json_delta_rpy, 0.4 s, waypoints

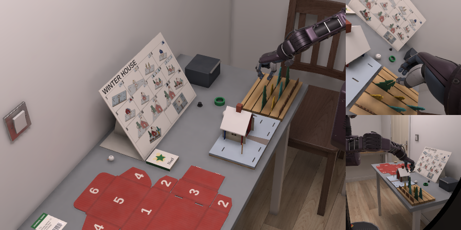R 502 -137 161, 6 2 -100, 95 29 7, 14, tips 12 26 105, 20 53 105, 5 53 105, -8 34 55, -18 33 50. Base. Camera -381 1155 1242, 57 -53 -63, -71 -71 -5

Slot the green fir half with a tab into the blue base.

{"arm": {"position": {"x": 2.0, "y": -6.4, "z": -64.4}, "rotation": {"roll": -0.2, "pitch": 0.0, "yaw": -0.1}, "thumb": {"thumb_x": 0.1, "thumb_y": -0.1, "thumb_z": 0.0}, "index": {"index_x": 0.0, "index_y": -0.6, "index_z": 0.4}, "middle": {"middle_x": 0.0, "middle_y": 0.2, "middle_z": 0.1}, "ring": {"ring_x": 0.0, "ring_y": 0.0, "ring_z": 0.1}, "little": {"little_x": 0.1, "little_y": 0.0, "little_z": 0.1}}}
